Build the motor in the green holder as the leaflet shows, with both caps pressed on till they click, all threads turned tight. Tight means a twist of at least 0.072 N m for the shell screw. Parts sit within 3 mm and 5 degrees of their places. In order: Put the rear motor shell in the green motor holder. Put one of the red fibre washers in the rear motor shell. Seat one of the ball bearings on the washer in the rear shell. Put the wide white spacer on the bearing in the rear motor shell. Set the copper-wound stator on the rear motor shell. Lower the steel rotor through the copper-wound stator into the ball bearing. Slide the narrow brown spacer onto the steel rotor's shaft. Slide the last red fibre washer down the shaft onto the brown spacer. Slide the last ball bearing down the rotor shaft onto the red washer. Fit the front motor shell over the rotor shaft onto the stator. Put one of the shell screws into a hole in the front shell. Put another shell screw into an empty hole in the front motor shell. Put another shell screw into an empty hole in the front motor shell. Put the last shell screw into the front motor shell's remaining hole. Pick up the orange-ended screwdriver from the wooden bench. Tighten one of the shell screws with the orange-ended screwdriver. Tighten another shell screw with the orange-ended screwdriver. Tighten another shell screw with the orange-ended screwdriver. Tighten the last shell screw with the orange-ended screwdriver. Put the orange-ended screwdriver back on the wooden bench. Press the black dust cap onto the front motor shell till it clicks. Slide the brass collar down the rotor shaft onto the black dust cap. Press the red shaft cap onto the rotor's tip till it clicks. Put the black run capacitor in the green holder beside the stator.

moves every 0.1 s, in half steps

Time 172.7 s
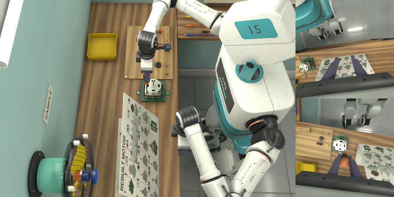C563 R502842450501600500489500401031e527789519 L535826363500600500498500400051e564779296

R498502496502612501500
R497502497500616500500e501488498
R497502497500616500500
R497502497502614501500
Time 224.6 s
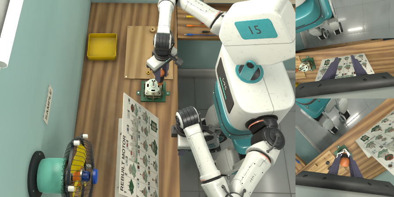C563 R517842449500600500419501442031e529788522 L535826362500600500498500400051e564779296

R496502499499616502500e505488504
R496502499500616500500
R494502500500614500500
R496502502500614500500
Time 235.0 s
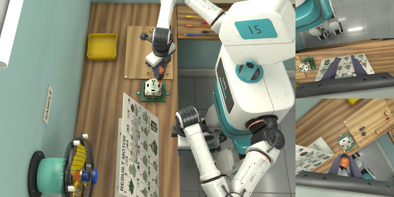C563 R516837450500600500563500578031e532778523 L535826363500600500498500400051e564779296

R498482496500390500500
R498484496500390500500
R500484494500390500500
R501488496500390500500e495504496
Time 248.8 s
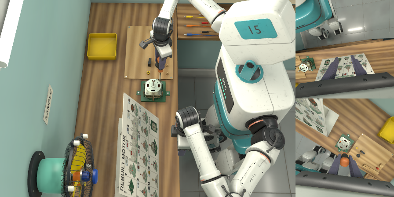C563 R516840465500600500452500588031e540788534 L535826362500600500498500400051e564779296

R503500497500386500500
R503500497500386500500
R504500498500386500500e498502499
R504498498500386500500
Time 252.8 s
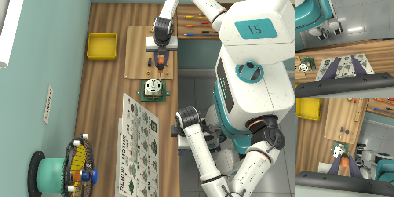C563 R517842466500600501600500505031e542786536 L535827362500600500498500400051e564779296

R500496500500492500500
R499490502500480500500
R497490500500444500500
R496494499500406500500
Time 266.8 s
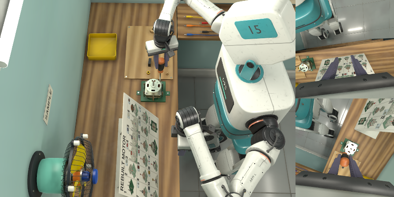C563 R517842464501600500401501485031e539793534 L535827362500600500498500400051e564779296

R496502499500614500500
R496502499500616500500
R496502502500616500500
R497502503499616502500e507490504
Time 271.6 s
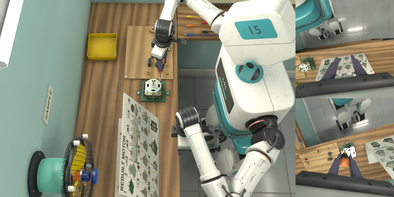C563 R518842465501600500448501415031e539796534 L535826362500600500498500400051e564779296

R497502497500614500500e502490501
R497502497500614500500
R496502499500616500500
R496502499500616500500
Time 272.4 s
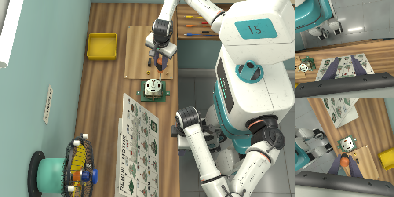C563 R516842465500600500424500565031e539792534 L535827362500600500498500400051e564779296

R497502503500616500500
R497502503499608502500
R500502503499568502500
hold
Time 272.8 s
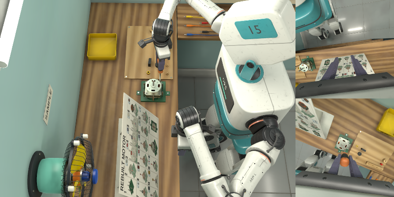C563 R516842465500600500477500597031e540792534 L535826363500600500498500400051e564779296

hold
R498502499
R498502499500504500500
R499502502500532500500
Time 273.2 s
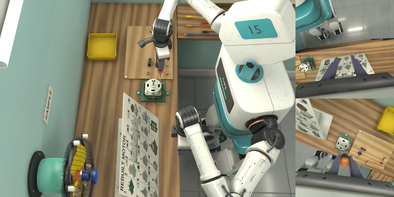C563 R516842465500600500482500598031e539792534 L535826362500600500498500400051e564779296

R500502503500560500500e506492505
R500502503499572502500
R500502503500570500500
R499502502500546500500
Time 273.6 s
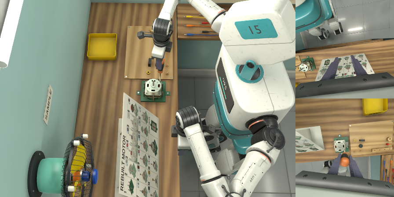C563 R516842466500600500531500595031e540791535 L535826362500600500498500400051e564779296

hold
hold
hold
R500502503500532500500
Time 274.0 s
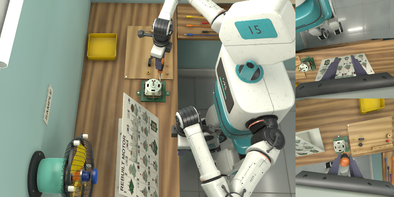C563 R516842466500600500536500593031e540791535 L535826362500600500498500400051e564779296

R500502503500564500500
R500502503500576500500
R502502501500572500500
R502502501500546500500
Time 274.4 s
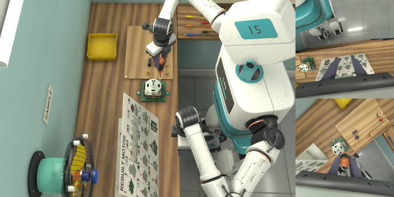C563 R517842466500600500577500564031e541791535 L535826362500600500498500400051e564779296

hold
hold
R500502500500502500500
hold
R500502500500506500500
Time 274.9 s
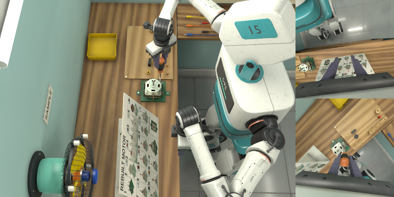C563 R517842466500600500579500561031e541790536 L535826362500600500498500400051e564779296

R500502500500530500500
R502502501500552500500e506490505
R502502501500540500500
hold
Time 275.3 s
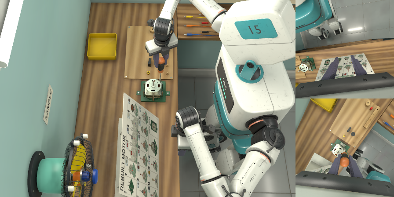C563 R517842466500600500592500539031e542789536 L535826362500600500498500400051e564779296

hold
R500502500500500500500
R500502500500494500500
R499498502500490500500
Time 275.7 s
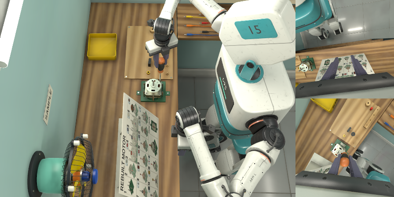C563 R517842466500600500591500541031e542789536 L535826362500600500498500400051e564779296

R497494500500482500500
R498486499500466500500
R498480499500446500500
R497476497500420500500
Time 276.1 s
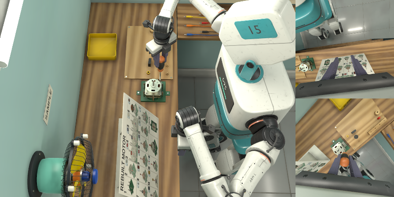C563 R517839466500600500573500568031e541789535 L535826362500600500498500400051e564779296

R498476496500400500500
R498478496500392500500
R498480496500390500500
R498482496500388500500e494498495
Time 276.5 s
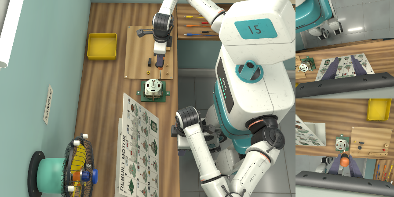C563 R516834465500600500501500600031e539789534 L535826363500600500498500400051e564779296

R501486496500388500500e495498496
R503490497500390500500e495500496
R503492497500390500500e500492500
R503496497500390500500e500490497
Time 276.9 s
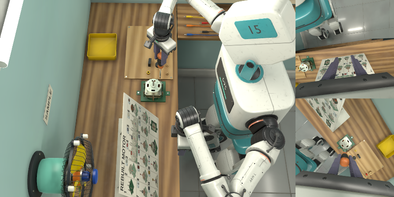C563 R517832465500600500426500568031e539788533 L535826363500600500498500400051e564779296

R503498497500388500500
R498500499498388499500
R493500499498390499500e500494497
R487500500500390500500
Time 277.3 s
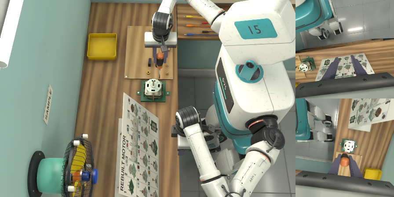C563 R516832464501600499400501491031e538788533 L535827363500600500498500400051e564779296

R484498500502388501500e494498495
R482500503500388500500e497492495
R479500503500390500500e498490496
R478500504500390500500e495502496
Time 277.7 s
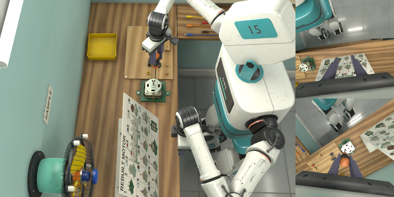C563 R512832465501600500440500420031e538787532 L535827363500600500498500400051e564779296

R478500504502388501500e495500496
R478500504500388500500e498490496
R476498503500388500500e497496497
R475498505500388500500e494504495
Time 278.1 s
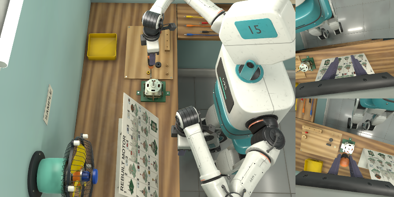C563 R506832466501600500520500402031e537787531 L535826362500600500498500400051e564779296

R475500505502394501500e491508492
R479500503502412501500e492506493
R485500503500436500500
R493500502500466500500
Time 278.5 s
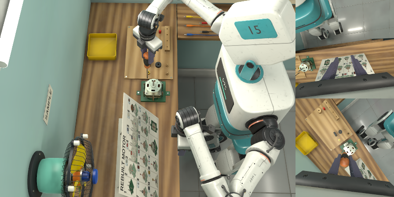C563 R502832466500600501570500429031e535788529 L535827362500600500498500400051e564779296

hold
hold
R500500500500500500500
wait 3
R500498500
hold
hold
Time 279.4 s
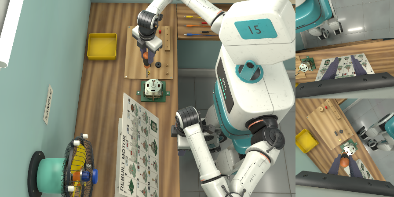C563 R502832466500600501572500430031e535788529 L535826363500600500498500400051e564779296

hold
R500508503
R502518504
R500528503
R500530500
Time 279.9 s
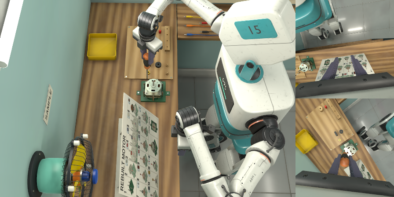C563 R502836467500600501572500430031e536790530 L535826363500600500498500400051e564779296

R500526500
R500520500
R500514500
R500510500
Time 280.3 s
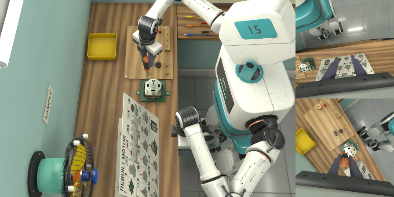C563 R502841467500600501572500430031e536792531 L535826363500600500498500400051e564779296

R500506500
R500504500499508502500
R501504498499546502500
R500504497500590500500
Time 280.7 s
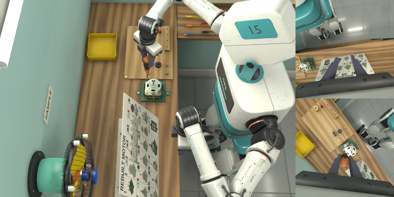C563 R503841467500600500561500421031e536792531 L535826362500600500498500400051e564779296

R501504496500610500500e502492501
R501504496500616500500
R500502494500616500500
R498502496500614500500
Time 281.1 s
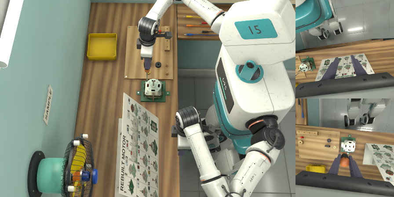C563 R503841466500600501481501402031e536791531 L535827363500600500498500400051e564779296

R498502496500614500500e500494500
R497502497500614500500
R497502497500614500500
R496502499500614500500e502494501
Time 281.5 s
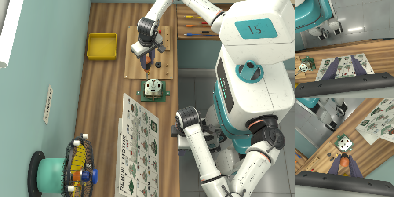C563 R502841465500600500413500450031e536790530 L535826362500600500498500400051e564779296

R496502499500614500500
R496502499500614500500
R496504499500614500500e503492503
R496504502500614500500
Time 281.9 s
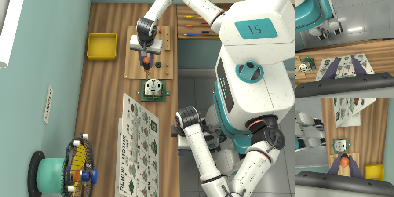C563 R501841465500600500403500523031e536788530 L535826362500600500498500400051e564779296

R496502502500614500500
R497502503500614500500
R497504503500614500500
R499504504500614500500e506488502
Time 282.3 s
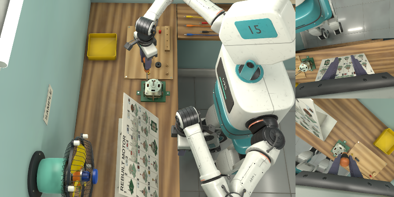C563 R500841466500600500454500589031e536787530 L535827362500600500498500400051e564779296

R499502504500614500500
R502502504500614500500
R502502504500614500500
R502504504500614500500
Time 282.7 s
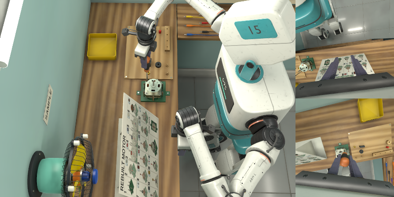C563 R500841467500600500547500588031e537785531 L535826362500600500498500400051e564779296

R503502503500614500500
R504502501500614500500e504490501
R504502501500614500500
R504502501500606500500
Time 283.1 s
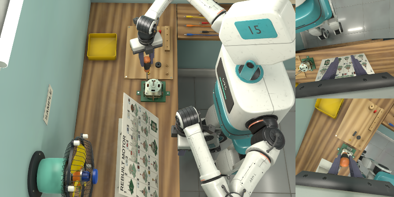C563 R501841467500600500597500522031e538784532 L535827362500600500498500400051e564779296

R503502500500566500500
R500502500500524500500
hold
hold
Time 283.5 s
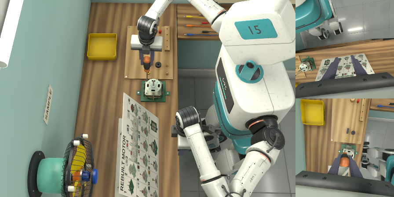C563 R502841467500600500600500492031e539784532 L535826362500600500498500400051e564779296

R500496500500492500500
R500490500500480500500
R497490500500444500500
R496494499500406500500
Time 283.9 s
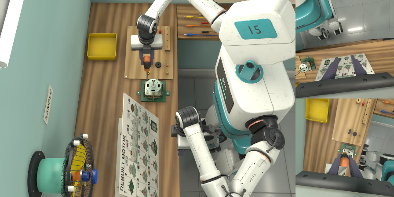C563 R501840467500600500599500513031e538784532 L535826362500600500498500400051e564779296

R495498496500390500500e495500496
R495500496499388502500
R497500497499386502500
R497500497500386500500
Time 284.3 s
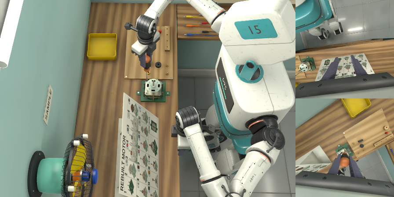C563 R501840467500600500556500583031e538785531 L535826362500600500498500400051e564779296

R498498496500386500500
R500498494500386500500e497500497
R501500496500386500500
R501500496500386500500
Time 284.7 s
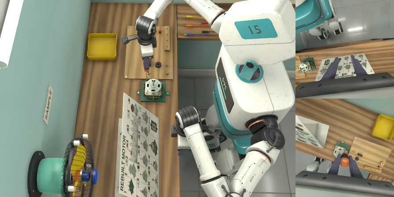C563 R500840466500600500474500597031e536786530 L535826362500600500498500400051e564779296

R501500496500386500500
R503500497500386500500
R504500498500386500500e500502500
R504500498500386500500
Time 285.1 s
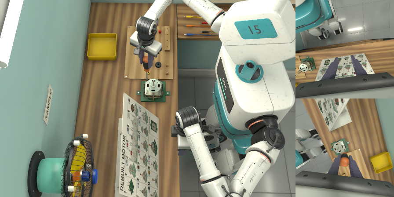C563 R501840465500600500410500543031e536788530 L535827363500600500498500400051e564779296

R506500500500386500500
R506500500500386500500
R504498501500386500500
R504498501501386498500e500498500
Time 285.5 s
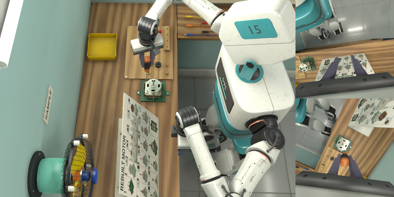C563 R502840465500600500408500460031e536789530 L535826363500600500498500400051e564779296

R503500503501386498500
R503500503500386500500
R502504504500386500500
R502508504500394500500
